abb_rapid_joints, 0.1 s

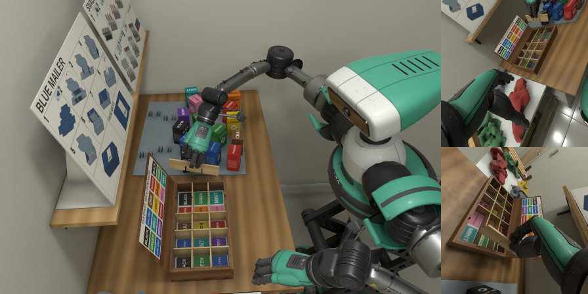R joints 113 69 -97 112 104 -50 -37, 533 -185 163, 30 -3 -95, 32 95 7, 0, tips 14 41 124, 24 53 126, 6 54 125, -10 43 56, -22 41 51. L joints 97 102 -59 130 115 -73 -9, 375 300 247, 0 -1 -100, -77 64 -1, 96, tips 15 12 123, 21 -106 124, 4 -106 125, -13 -107 122, -28 -104 102. Torso joints 191. Base. Camera 571 683 1026, -10 -73 -68, -99 14 -1
T_ROB_R: MoveAbsJ [113.1,68.8,-96.7,111.6,104.0,-49.7,-36.9], vmax, fine, tool0;
T_ROB_R: g_MoveTo 0.0;
T_ROB_R: Set_thumb [13.9,41.5,123.6];
T_ROB_R: Set_index [23.7,52.6,125.7];
T_ROB_R: Set_middle [6.0,54.1,124.6];
T_ROB_R: Set_ring [-10.0,43.5,55.7];
T_ROB_R: Set_little [-21.8,41.4,50.6];
T_ROB_L: MoveAbsJ [97.0,102.4,-59.1,129.7,114.7,-73.0,-9.0], vmax, fine, tool0;
T_ROB_L: g_MoveTo 96.0;
T_ROB_L: Set_thumb [15.1,12.0,123.1];
T_ROB_L: Set_index [21.1,-105.7,124.2];
T_ROB_L: Set_middle [4.0,-106.2,125.3];
T_ROB_L: Set_ring [-12.5,-106.9,121.5];
T_ROB_L: Set_little [-28.1,-104.4,102.2];
Set_torso [190.9];
Set_base [0.0,0.0,0.0];

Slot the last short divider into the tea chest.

T_ROB_R: MoveAbsJ [107.8,64.3,-95.6,110.4,108.6,-47.1,-46.9], vmax, fine, tool0;
T_ROB_R: Set_thumb [24.4,90.6,86.6];
T_ROB_R: Set_index [15.8,24.3,109.2];
T_ROB_R: Set_middle [4.4,29.8,108.7];
T_ROB_R: Set_ring [-10.1,43.7,55.5];
T_ROB_R: Set_little [-21.4,41.4,50.6];
Set_base [-0.1,0.0,0.0];
